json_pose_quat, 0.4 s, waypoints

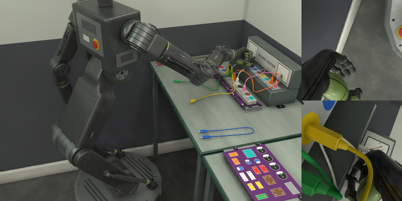R 724 -303 901, 51 -79 -33, 84 55 -2, 0, tips 17 37 106, 19 58 110, 6 44 65, -10 43 57, -22 42 53. L -161 304 439, -69 -32 -65, -40 -58 71, 36, tips 15 -21 124, 21 -72 126, 4 -73 125, -12 -73 122, -27 -75 109. Base. Camera -648 -1121 1668, 52 65 -55, 77 -63 -1
{"right": {"position": [0.724, -0.303, 0.901], "rotation": [0.506, 0.384, 0.720, -0.280], "gripper": 0.000, "thumb": [0.017, 0.037, 0.106], "index": [0.019, 0.058, 0.110], "middle": [0.006, 0.044, 0.065], "ring": [-0.010, 0.043, 0.057], "little": [-0.022, 0.042, 0.053]}, "left": {"position": [-0.161, 0.304, 0.439], "rotation": [0.304, 0.843, -0.339, -0.285], "gripper": 0.036, "thumb": [0.015, -0.021, 0.124], "index": [0.021, -0.072, 0.126], "middle": [0.004, -0.073, 0.125], "ring": [-0.012, -0.073, 0.122], "little": [-0.027, -0.075, 0.109]}, "base": [0.000, 0.000, 0.000]}

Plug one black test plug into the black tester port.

{"right": {"position": [0.725, -0.301, 0.904], "rotation": [0.506, 0.385, 0.720, -0.279], "gripper": 0.014, "thumb": [0.018, 0.026, 0.107], "index": [0.017, 0.068, 0.107], "middle": [0.006, 0.043, 0.074], "ring": [-0.010, 0.041, 0.063], "little": [-0.021, 0.040, 0.059]}, "left": {"rotation": [0.304, 0.844, -0.339, -0.285], "gripper": 0.037, "thumb": [0.015, -0.021, 0.125], "little": [-0.027, -0.076, 0.110]}}
